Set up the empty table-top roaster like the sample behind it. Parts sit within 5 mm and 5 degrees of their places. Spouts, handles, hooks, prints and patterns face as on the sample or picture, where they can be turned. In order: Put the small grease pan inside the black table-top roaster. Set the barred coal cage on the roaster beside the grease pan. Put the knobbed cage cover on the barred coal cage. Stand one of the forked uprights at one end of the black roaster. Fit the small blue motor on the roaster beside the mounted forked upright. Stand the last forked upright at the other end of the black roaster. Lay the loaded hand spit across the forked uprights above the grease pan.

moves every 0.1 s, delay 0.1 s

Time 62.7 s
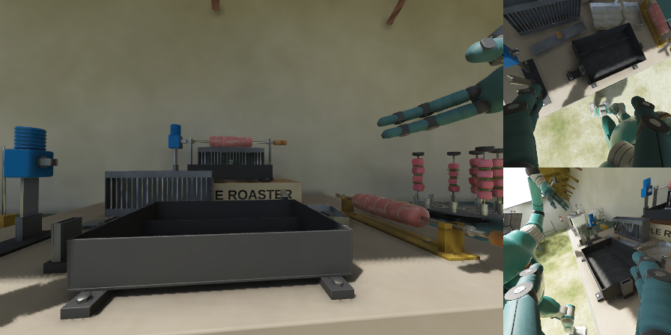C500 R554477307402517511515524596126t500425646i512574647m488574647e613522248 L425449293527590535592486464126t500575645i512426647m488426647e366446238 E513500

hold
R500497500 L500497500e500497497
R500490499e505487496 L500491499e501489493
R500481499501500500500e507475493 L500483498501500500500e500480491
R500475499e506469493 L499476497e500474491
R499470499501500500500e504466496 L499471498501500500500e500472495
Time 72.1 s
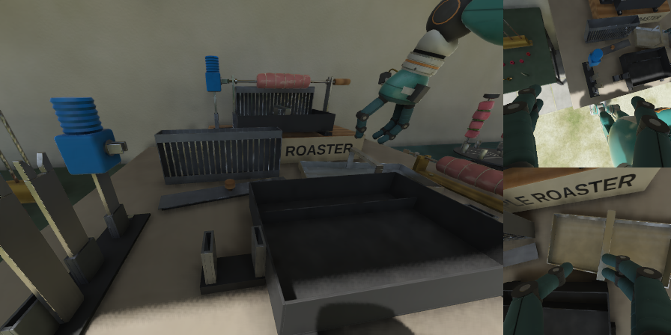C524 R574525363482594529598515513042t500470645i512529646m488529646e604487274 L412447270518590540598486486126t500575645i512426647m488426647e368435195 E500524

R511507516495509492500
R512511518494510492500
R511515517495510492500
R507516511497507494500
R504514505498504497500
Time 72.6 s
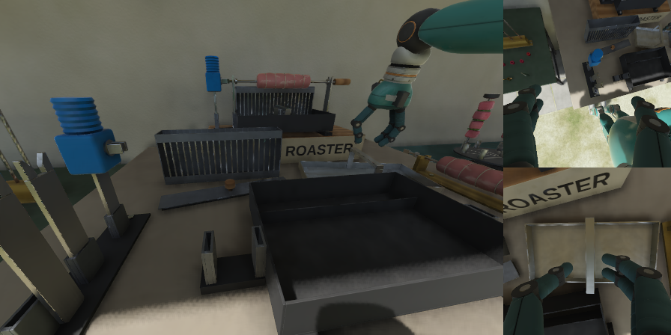C524 R580532371500598521600501495042t500470645i512529646m488529646e588481284 L412447270518590540598486486126t500575645i512426647m488426647e368435195 E500524

R502508502
R500503501
hold
hold
hold
hold
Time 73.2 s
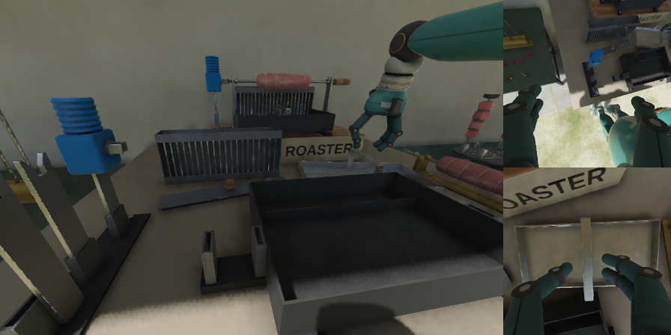C524 R581534371501598521600501494042t500470645i512529646m488529646e586481285 L412447270518590540598486486126t500575645i512426647m488426647e368435195 E500524

R500504499t500504500i500496500m500496500
R499509499501500500500
R499515499t500504500i500496500m500496500
R500517500t500504500i500492500m500492500
R500515500t500504500i500496500m500496500
R500511500t500504500i500496500m500496500
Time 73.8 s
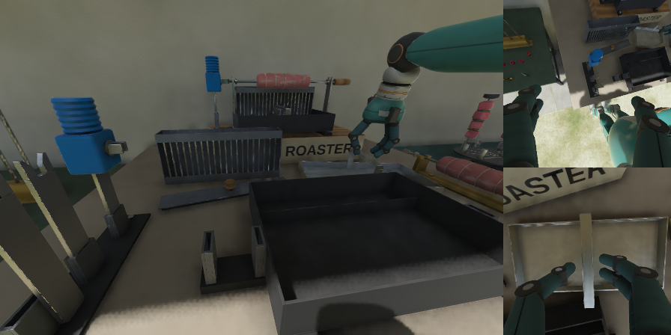C524 R581540371501598521600501494032t500475645i512524646m488524646e586485284 L412447270518590540598486486126t500575645i512426647m488426647e367435195 E500524

Rt500504500i500496500m500496500
Rt500504500
R500500500t500503499
Rt500514495i500490497m500490497
Rt500503500i500498500m500498500
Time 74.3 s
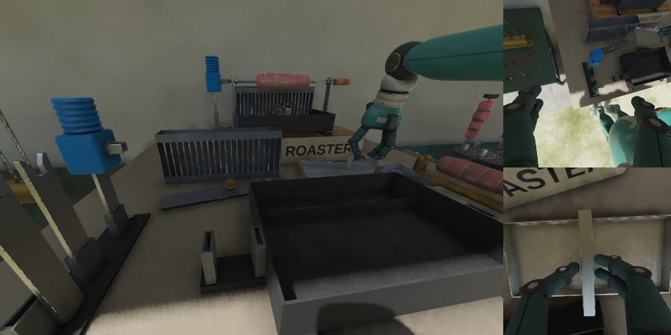C524 R581542371501598521600501494020t500481645i512518646m488518646e586486284 L412447270518590540598486486126t500575645i512426647m488426647e368435195 E500524

Rt500511496i500491497m500491497
Rt500522489i500482492m500483492
Rt500529482i500476488m500476488
R500499500t500528483i500477489m500477489
R500491500t500529483i500476489m500476489
R500481499
R498464500
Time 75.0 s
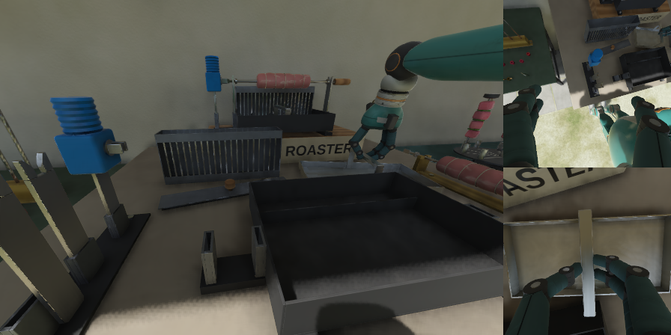C524 R581542371501598521600500493011t500486643i512515645m488515645e586486284 L412447270518590540598486486126t500575645i512426647m488426647e368435195 E500524

R496451497500499500500
R490448491500498500500
R484455482500496500500e518487494
R481473470500495500500e527500487
R479490460500495500500e531511482
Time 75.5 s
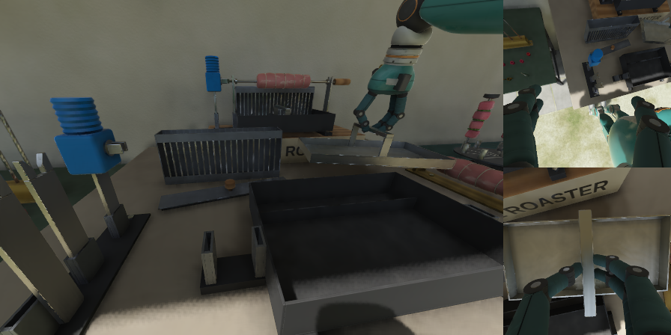C524 R577520367500598522600500497011t500487643i512515646m488515645e592479282 L412447270518590540598486486126t500575645i512426647m488426647e368435195 E500524

R479500452499496500500e531516479
R479501450499496500500e528514479
R479500449499496501500e524512479
R478500448499496501500e520509481
R479496448500496500500e520497483
